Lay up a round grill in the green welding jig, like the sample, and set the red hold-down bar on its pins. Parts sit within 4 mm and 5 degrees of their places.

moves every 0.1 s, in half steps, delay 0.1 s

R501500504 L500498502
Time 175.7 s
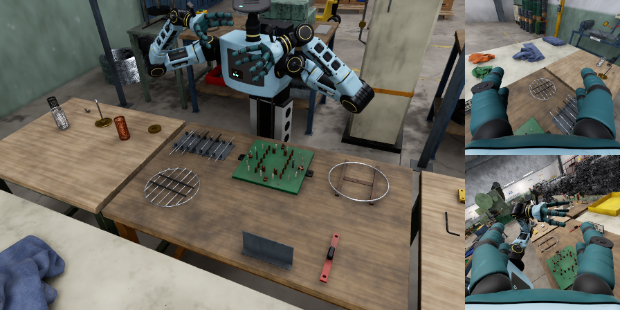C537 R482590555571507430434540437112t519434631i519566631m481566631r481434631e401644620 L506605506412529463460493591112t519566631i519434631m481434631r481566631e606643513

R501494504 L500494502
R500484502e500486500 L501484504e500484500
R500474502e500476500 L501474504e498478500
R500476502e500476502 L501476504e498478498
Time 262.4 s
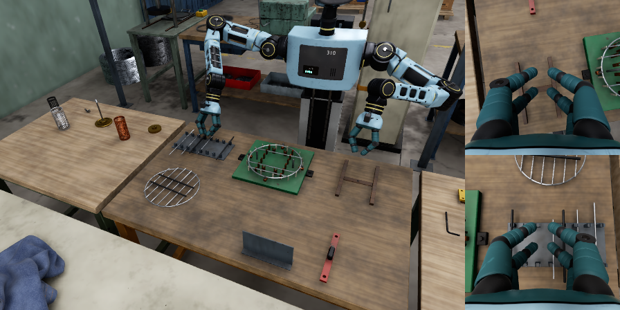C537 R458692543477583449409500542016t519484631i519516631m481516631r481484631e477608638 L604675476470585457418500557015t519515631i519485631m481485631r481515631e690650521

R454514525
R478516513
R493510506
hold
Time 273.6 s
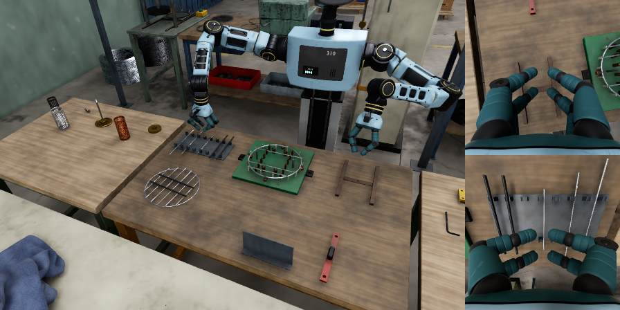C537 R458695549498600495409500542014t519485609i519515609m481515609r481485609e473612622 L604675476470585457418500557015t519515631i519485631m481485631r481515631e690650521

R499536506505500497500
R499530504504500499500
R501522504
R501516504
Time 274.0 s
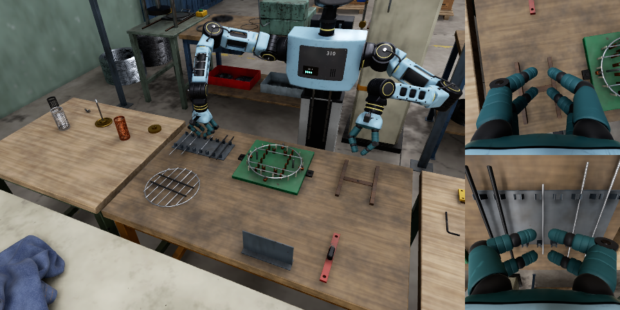C537 R458702549500600499409500542014t519485609i519515609m481515609r481485609e472612617 L604675476470585457418500557015t519515631i519485631m481485631r481515631e690650521

R501514504
hold
hold
hold
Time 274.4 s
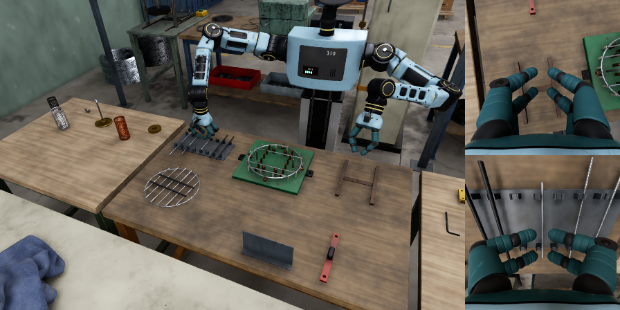C537 R458705550499600500409500541014t519485609i519515609m481515609r481485609e472613616 L604675476470585457418500557015t519515631i519485631m481485631r481515631e690650521

hold
R502510502
R500522502
R501534504500502498500
R500540502
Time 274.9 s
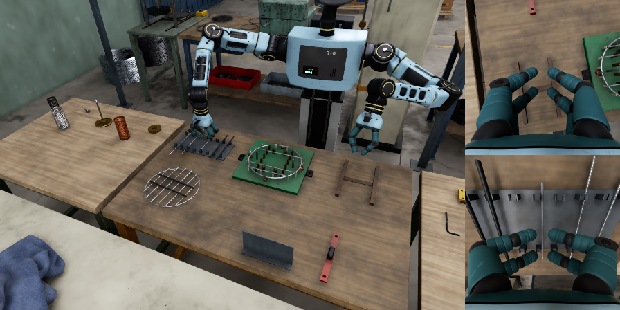C537 R458707550499600500409500541014t519485609i519515609m481515609r481485609e472613615 L604675476470585457418500557015t519515631i519485631m481485631r481515631e690650521

R500542502
R500540502
R503532503500500500500
R502522502
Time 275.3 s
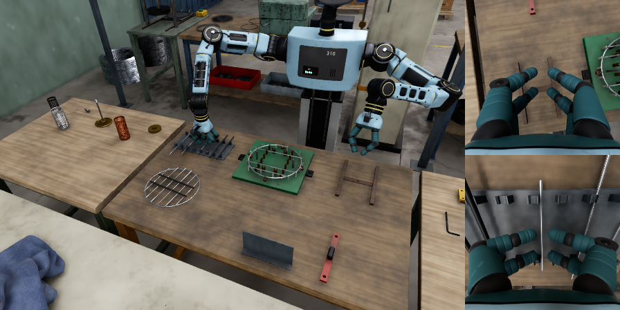C537 R458714550500600500409500542014t519485609i519515609m481515609r481485609e472615611 L604675476470585457418500557015t519515631i519485631m481485631r481515631e690650521

R502512502
hold
hold
hold
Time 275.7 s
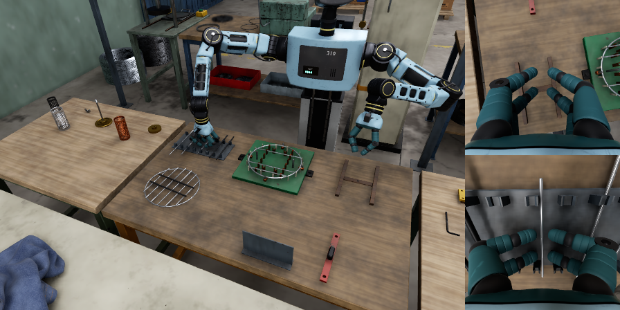C537 R458717550500600500409500542013t519485609i519515609m481515609r481485609e472616610 L604675476470585457418500557015t519515631i519485631m481485631r481515631e690650521

Rt500505500i500495500m500495500r500505500
hold
Rt500505500
Rt500504501i500496501m500496501r500504501
Rt500504501i500496501m500496501r500504501
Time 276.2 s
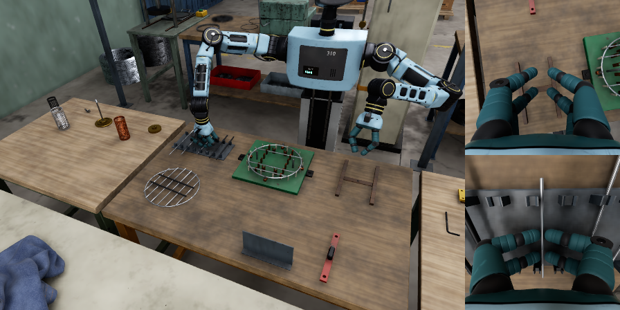C537 R458717550500600500409500542003t519491608i519510608m481510608r481490608e472616610 L604675476470585457418500557015t519515631i519485631m481485631r481515631e690650521

Rt500504501i500496501m500496501r500504501
Ri500496500m500496500r500504500
Rt500501499i500498499m500498499r500502499
Rt500501498i500497497m500497497r500502497
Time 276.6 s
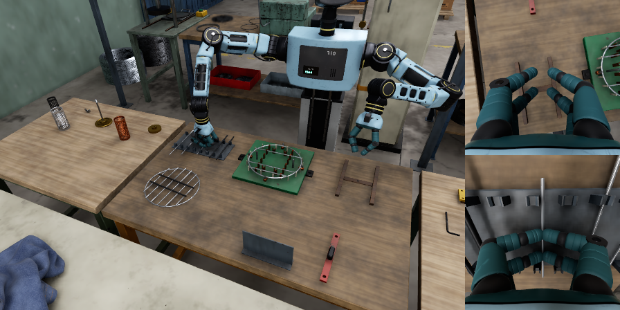C537 R458717550500600500409500542000t519495609i519506609m481506609r481494609e472616610 L604675476470585457418500557015t519515631i519485631m481485631r481515631e690650521

hold
R500500502i500498498m500498498r500502498
R500492502m500499499
R500480502
